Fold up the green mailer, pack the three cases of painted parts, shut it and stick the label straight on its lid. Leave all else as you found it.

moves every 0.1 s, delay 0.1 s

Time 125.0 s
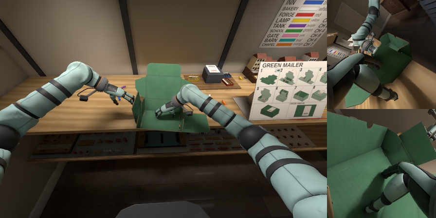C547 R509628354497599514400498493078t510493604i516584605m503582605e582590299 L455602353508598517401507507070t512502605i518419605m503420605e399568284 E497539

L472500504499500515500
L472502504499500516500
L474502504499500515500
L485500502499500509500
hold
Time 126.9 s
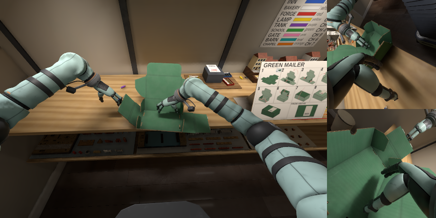C548 R512614354500599514400499508081t512490603i518589604m503589605e589582300 L441603354484598515402483507069t512502605i518420605m503420605e399562284 E497539

R514472494497510506500
R516482495495515508500
R517489495493518510500
R518493495493520511500
R519494495493521511500e520510483
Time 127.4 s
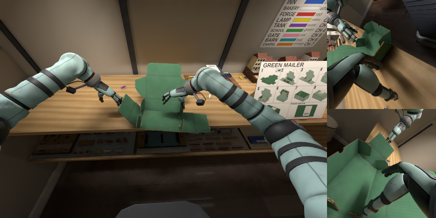C547 R520603351489599507407487534081t512489603i518589604m503589605e601581295 L441603354484598515402483507069t512502605i518420605m503420605e399562284 E497539

R519495494493521511500
R518496494493521511500
R516496495492520512500
R513497496492519513500
R510499497491517514500
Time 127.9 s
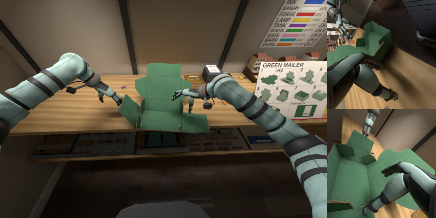C547 R528601349471596502429477566081t512489603i518589604m503589605e610584287 L440603354484598515402483507069t512502605i518420605m503420605e399562285 E497539

R506502497489515516500
R502503498489513517500
R499504498489512518500
R499505499489512519500
R499506499489512519500
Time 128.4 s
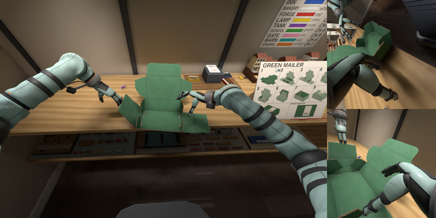C547 R529602348440580495461477589081t512489603i518589604m503589605e614593277 L440603354484598515402483507069t512502605i518420605m503420605e399562285 E497539

R499506498488512519500
R498505497488512519500
R497505498489511519500
R496506498491509519500e488525484
R496505498493507521500
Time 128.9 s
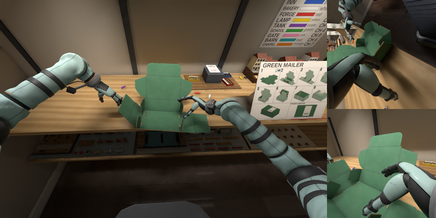C547 R528605348417555495486488598081t512489603i518589604m503589605e612601271 L440603354484598515402483507069t512502605i518420605m503420605e399562285 E497539

R494505499496504523500
R493505499498502522500
R496503499499501514500 L500499499
hold
hold
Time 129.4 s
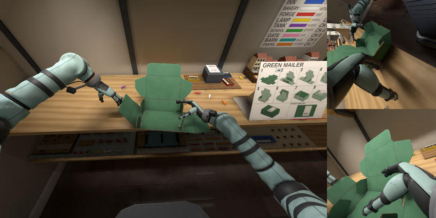C547 R525606348402521498496493600081t512489603i518589604m503589605e605613263 L440603354484598515402483507069t512502605i518420605m503420605e399562285 E497539

R500498499
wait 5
Ri500501500
Rt501495498i500507497m500504499
Rt498488493i500513492m500511494
Rt499483489i500518487m500517489
Rt498484488i500515488m500517488
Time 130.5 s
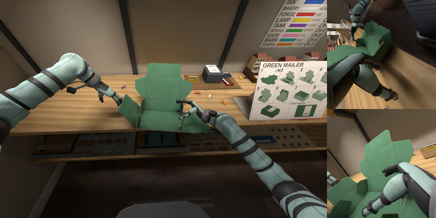C547 R525606348402521498496493600081t513485601i518594602m503593604e605613263 L440603354484598515402483507069t512502605i518420605m503420605e399562285 E497539

Rt501490491i500510491m500512491
hold
Rt502498498i500502498
Rt501499499m500501499
R499499499t500504504i500494504m500494504
R499501499500501500500i500495504m500494504
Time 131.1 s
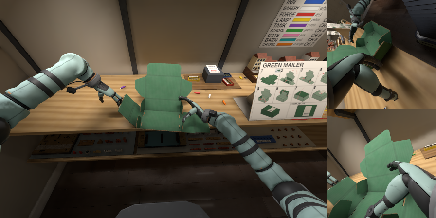C547 R525606348402521498496493600081t513469589i518610590m503610591e605613263 L440603354484598515402483507069t512502605i518420605m503420605e399562285 E497539

R500502499500502500500t500504504m500495504
R500502498t500503502i500497503m500497503
R500503498501501500500
R500505499t500502501
R500507499502500500500t500500499i500498501m500498501
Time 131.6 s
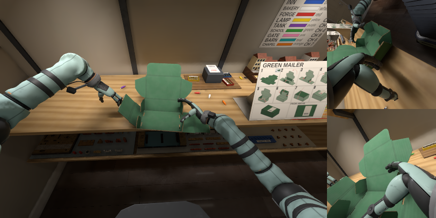C547 R524608348402521500499493600081t513474594i518604595m503604596e604614262 L440603354484598515402483507069t512502605i518420605m503420605e399562285 E497539

R500507499t500505503i500494503m500496501
R501505499502500500500t500502502i500496502m500497502
R502502498
R502501498501499500500t496503503i500497502m500496503
R502500499502499500500t495500500m499495503
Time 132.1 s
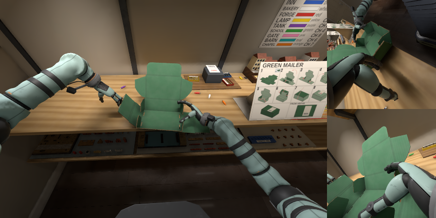C547 R525611348402521500498490599081t518478597i517599598m504601598e603616261 L440603355484598515402483507069t512502605i518420605m503420605e399562285 E497539

R502500499t495506503i500497502m499495503
Rt495504502i500497502m499495503
R501501498502500500500t494506504i500493505m499495503
R502501498t494507504i500497502m499495503
R501501499502500500500t494507503i500493504m499495503
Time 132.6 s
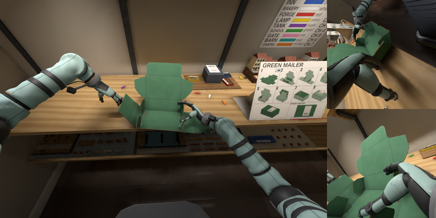C547 R526611348402521500497487599081t518485601i517594602m504594603e603616260 L440603355484598515402483507069t512502605i518420605m503420605e399562285 E497539

R500501499502500501500t495507502i500492503m500495502
R500501498502500501500i500493502m500490501
R500502498503500500500m500494501
R500502498503499500500t495505500i500495500m499491500
R500502498503499500500t494505500i501496500
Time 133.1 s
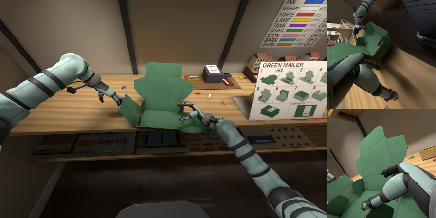C547 R527612348402521501497485599078t518495605i517584606m504586605e601617259 L440603354484598515402483507069t512502605i518420605m503419605e399562285 E497539

R499503499503500500500t494509500i501491500m499490500
R499503499503500500500t494504500i500497500m499498500
R499504498503499500500t494516499i500488500m500493500
R499504498504499500500t496528495i499480499m500488499
R499504498504500500500t496529493i499477498m500486499
